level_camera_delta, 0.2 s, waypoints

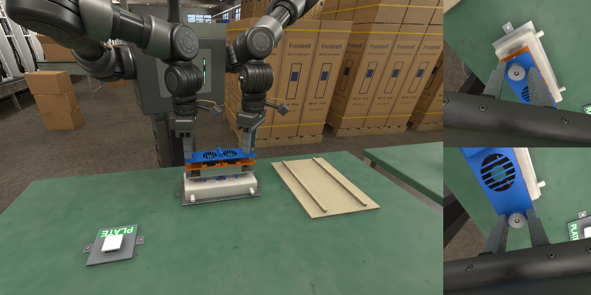R -93 310 534, 0 100 0, 3 0 -100, 30. L 94 309 570, 0 100 0, -51 0 -86, 34. Base. Camera 472, 1 48 88, 100 -2 0

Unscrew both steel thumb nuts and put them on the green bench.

R500499500500504500471 L500500500500505500469 B500500500
